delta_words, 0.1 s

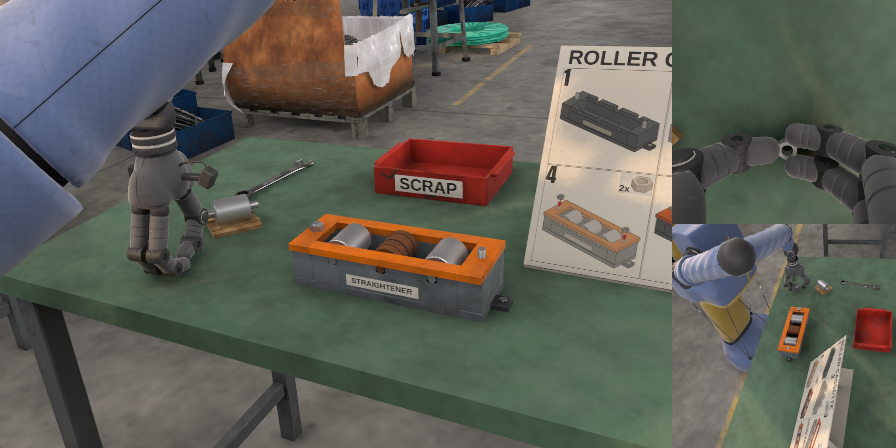R -269 451 871, 0 100 0, -36 0 -93, 4, tips 0 -15 159, 15 10 160, -15 11 160. Base. Camera 1306, -4 42 91, 100 8 0

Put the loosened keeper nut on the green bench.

R up 1 open 3t500498500i500502500m500502500 B500500500
